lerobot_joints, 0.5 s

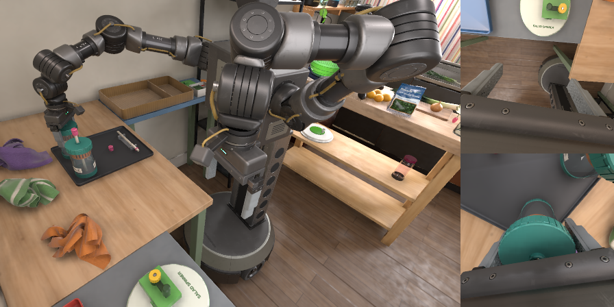R joints 104 22 -128 60 -67 28 -15, 655 -321 88, 0 0 -100, 58 82 0, 89. L joints -25 141 35 104 -76 43 136, 460 402 342, 0 0 -100, 0 -100 0, 110. Torso joints 657. Base. Camera 702 651 698, -54 -58 -61, -79 60 13
{"right_j1.pos": 104.2, "right_j2.pos": 21.6, "right_j3.pos": -128.4, "right_j4.pos": 60.2, "right_j5.pos": -67.1, "right_j6.pos": 27.6, "right_j7.pos": -15.0, "right_grip.pos": 81, "left_j1.pos": -25.0, "left_j2.pos": 140.9, "left_j3.pos": 35.3, "left_j4.pos": 103.7, "left_j5.pos": -75.8, "left_j6.pos": 42.8, "left_j7.pos": 136.2, "left_grip.pos": 100, "t1.pos": 657.2, "forward.pos": 0.0, "left.pos": 0.0, "turn_left.pos": 0.0}

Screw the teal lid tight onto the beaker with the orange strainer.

{"right_j1.pos": 103.3, "right_j2.pos": 21.7, "right_j3.pos": -128.8, "right_j4.pos": 60.7, "right_j5.pos": -65.6, "right_j6.pos": 26.7, "right_j7.pos": -83.4, "right_grip.pos": 81, "left_j1.pos": -25.1, "left_j2.pos": 140.9, "left_j3.pos": 35.3, "left_j4.pos": 103.7, "left_j5.pos": -75.7, "left_j6.pos": 42.7, "left_j7.pos": 136.3, "left_grip.pos": 100, "t1.pos": 657.5, "forward.pos": 0.0, "left.pos": 0.0, "turn_left.pos": 0.0}
